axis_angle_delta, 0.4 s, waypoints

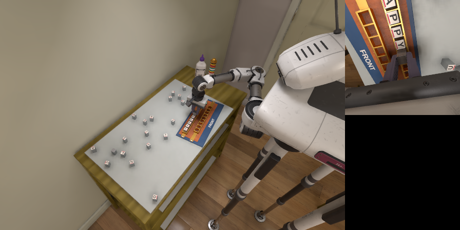R 570 -26 73, 0 1 -100, 98 18 0, 20. Base. Camera 191 680 967, 40 -51 -76, -78 -63 1

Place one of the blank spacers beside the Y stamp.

position: 0.0 -0.1 -1.6; rotation: -0.23 -0.58 -0.78 0.2; gripper: 0.0
base: 0.0 0.0 0.0
